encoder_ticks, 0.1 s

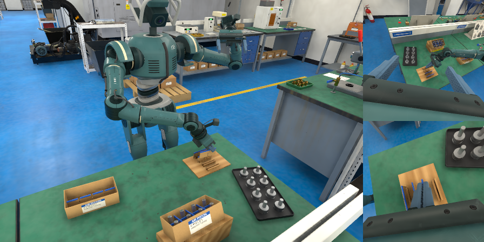R joints 69 29 -85 81 -90 50 -31, 540 -18 95, 15 57 -81, 97 -24 1, 2. L joints 60 57 -7 132 -91 88 22, 398 200 487, 68 -55 -48, -64 -76 -4, 110. Torso joints 487. Base. Camera 1081 -675 726, -66 56 -51, 63 78 4
2831,2373,1082,2966,1021,2613,1691,2,2734,2694,1971,3554,1008,3048,2294,110,487,0,0,2048

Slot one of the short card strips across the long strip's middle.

2866,2474,1063,3087,971,2592,1852,0,2736,2693,1970,3554,1008,3048,2295,110,487,0,0,2048
